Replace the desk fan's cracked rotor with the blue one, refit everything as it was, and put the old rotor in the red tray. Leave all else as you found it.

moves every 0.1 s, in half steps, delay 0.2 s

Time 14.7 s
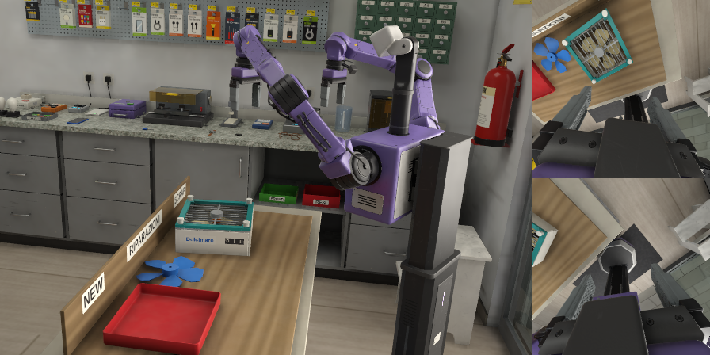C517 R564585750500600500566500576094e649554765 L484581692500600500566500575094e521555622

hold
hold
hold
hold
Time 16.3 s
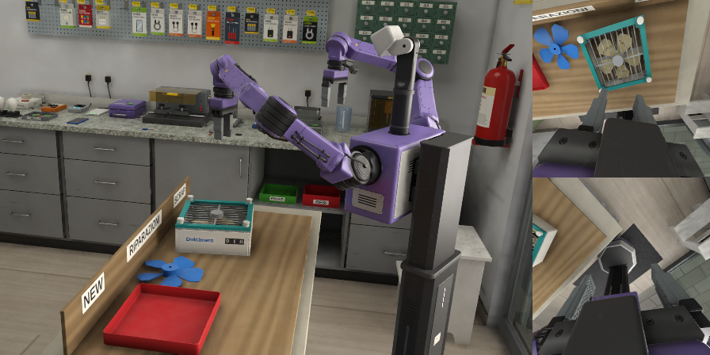C517 R564585750500600500566500575094e649554765 L465607672500600500541500591044e511570604

L441584438500472500500
L442584437499472502500
L442584437499474502500
L441586438499474502500e481554489
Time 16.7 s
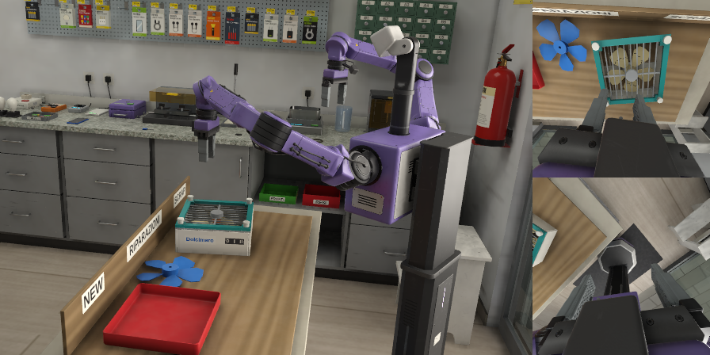C517 R564585750500600500566500575094e649555765 L453622661501600500524500597044e509579598

L444586442499474502500
L450586447500476500500
L460580454502480501500
L476564471501486503500
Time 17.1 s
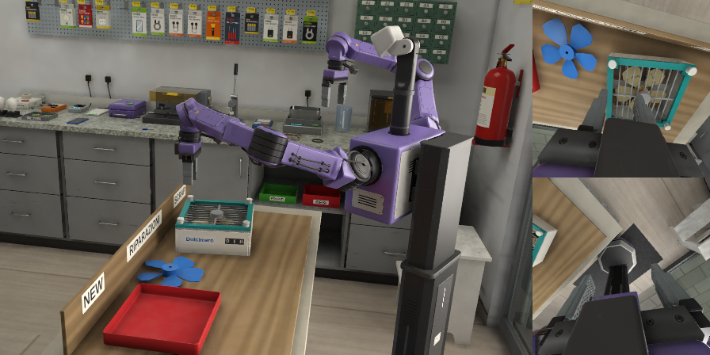C517 R564585750500600500566500575094e649555765 L441638651501600500508500600044e507587594

L492548485
L502526496499498502500
hold
hold
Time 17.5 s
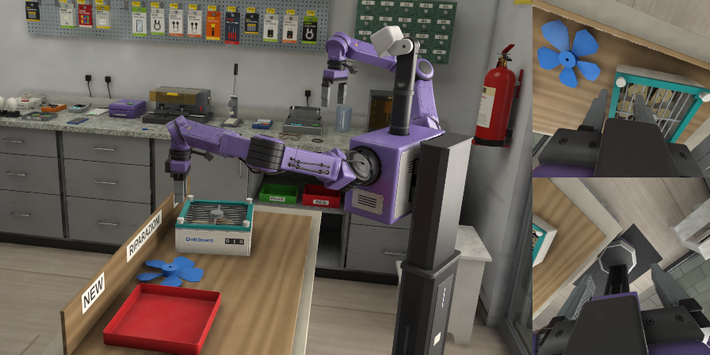C517 R564585750500600500566500575094e649555765 L437648647500600500502500600044e506590593

hold
R504502500
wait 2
L509498500
L512498499
hold
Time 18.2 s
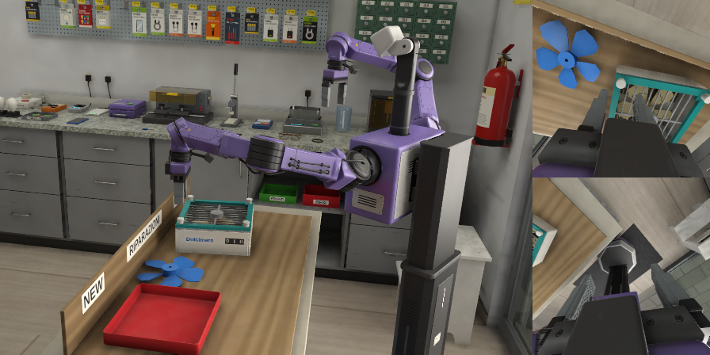C517 R564585750500600500566500575094e649555765 L437648647500600500502500600044e506590593

hold
L507500499
hold
hold
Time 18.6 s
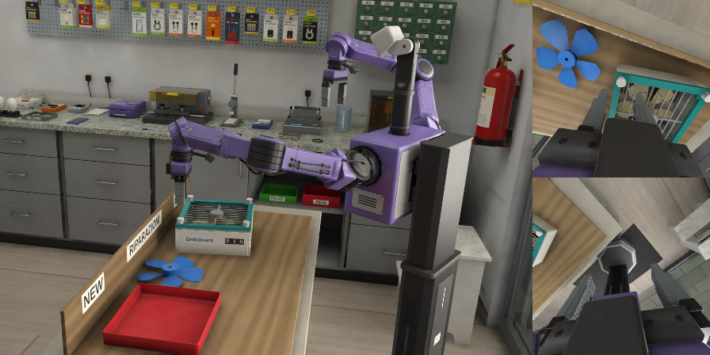C517 R564585750500600500566500575094e649555765 L438648647500600500502500600044e506591593

L507514499500500500490
L505532498
L504558497
L503572499
L503576499e485524517
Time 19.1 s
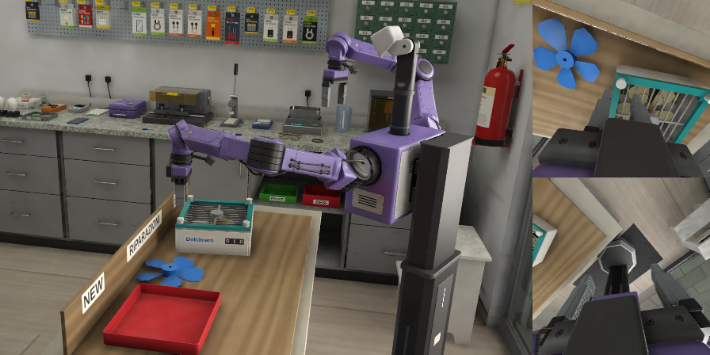C517 R564585750500600500566500575094e649555765 L438653647500600500502500600034e506592593

L504564500e485524517
L507546499
L507530499
L507514499
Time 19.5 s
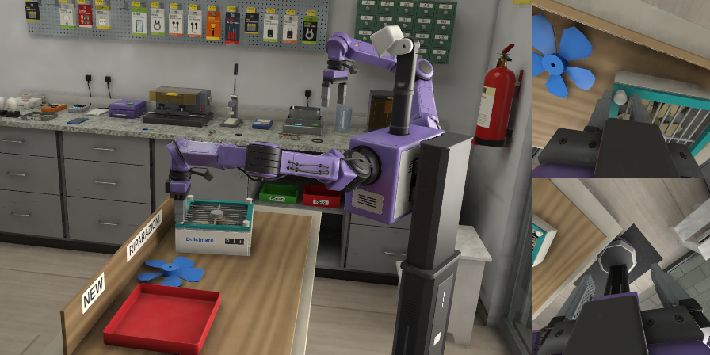C517 R564585750500600500566500575094e649555765 L437666647500600500502500600034e504595594

hold
hold
L505502498500500500466
hold
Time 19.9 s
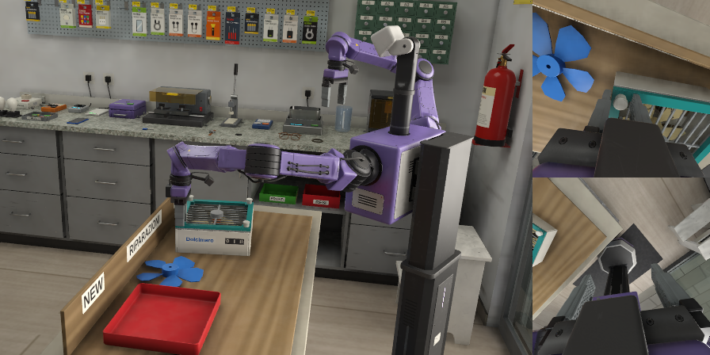C517 R564585750500600500566500575094e649555765 L438667647500600500502500600034e504596594

hold
hold
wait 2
L504500500498500513500
L503500499499500526500
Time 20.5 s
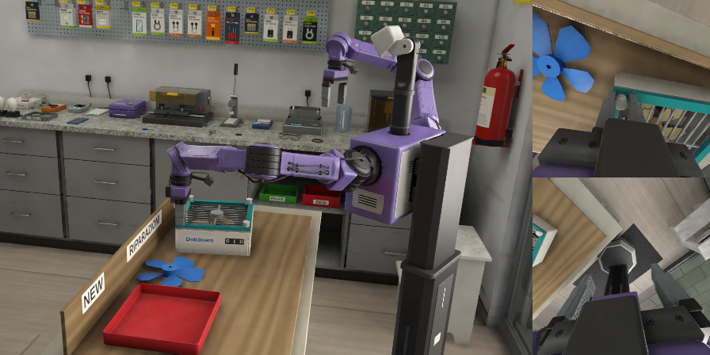C517 R564585750500600500566500575094e649555765 L438667647499600500502500600021e504596593

L500498500501500536500
L500498500502500537500
hold
L503498499501500507500
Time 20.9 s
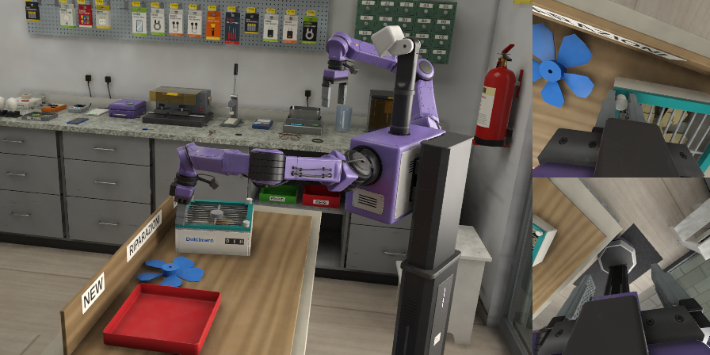C517 R565585750500600500566500575094e649555765 L437666647481598500502500600021e508599586

L504496500500500491500
L504492500499500484500
L506482501499500484500
L506474501
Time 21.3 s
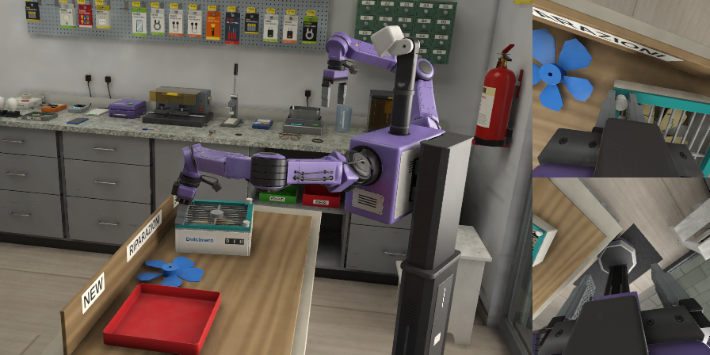C517 R564585750500600500566500575094e649555765 L437666647482598500502500600021e508599587

L506478501500500496500
hold
hold
hold
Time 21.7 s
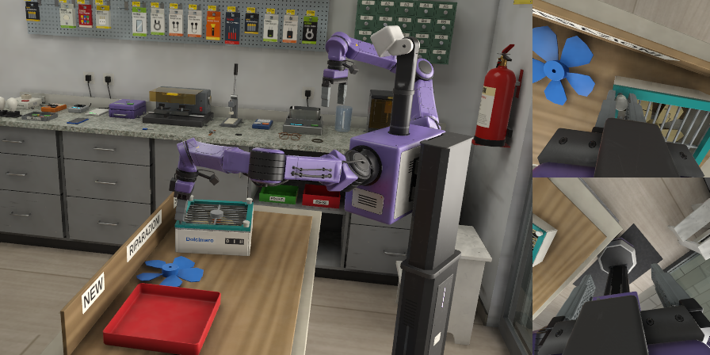C517 R564585750500600500566500575094e649555765 L437663647486599500502500600021e507597588

hold
L507500499
hold
L508502497
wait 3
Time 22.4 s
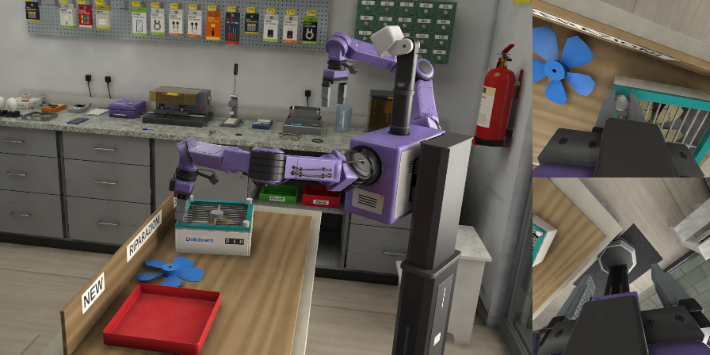C517 R564585750500600500566500575094e649555765 L437663647487599500502500600021e507597588

L508484506
L513472519
L521468550501500498500
L531474579500500496500e475470561
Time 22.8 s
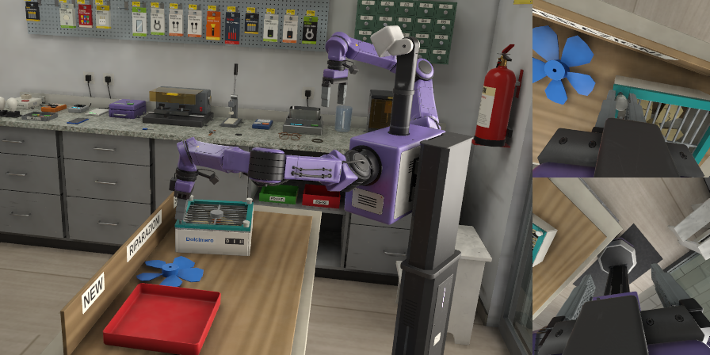C517 R564585750500600500566500575094e649555765 L437661648486599500502500600021e507596589

L538482602501500494500e471466579
L540490615499500493500e472468591
L541496617501500494500e474474596
L542500620501500494500e477482600
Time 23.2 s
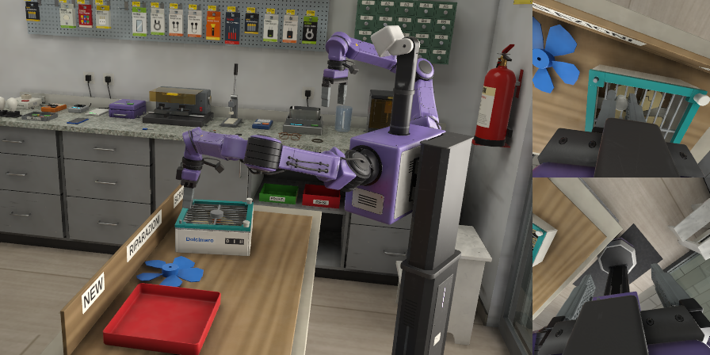C517 R564585750500600500566500575094e649554765 L442657664490599500502500600021e503589600

L543504618503500495500e479494599
L543510618501500494500
L541518617501500494500
L540524617501500494500
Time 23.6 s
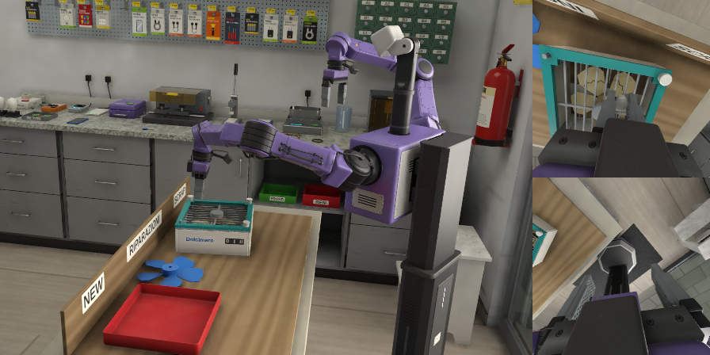C517 R564585750500600500566500575094e649555765 L449658686494600500502501600021e500585617

L539534614
L539546609502500496500e496544600
L535562599502500496500
L530578585502500496500
